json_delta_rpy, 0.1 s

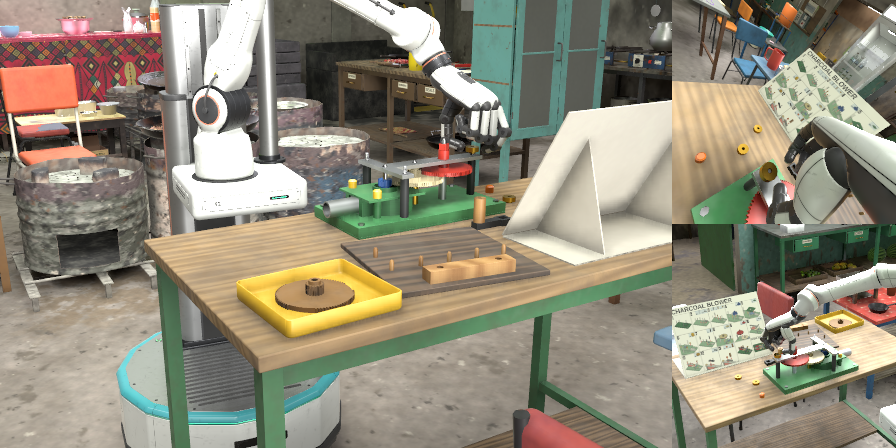R 538 444 99, 0 -1 -100, 79 61 -1, 22, tips 24 36 155, 24 97 156, 9 62 105, -14 57 94, -31 56 84. Base. Camera 1936 -417 440, -89 34 -29, 36 93 -1

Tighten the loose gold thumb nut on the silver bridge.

{"arm": {"position": {"x": -8.3, "y": 6.7, "z": 0.0}}}
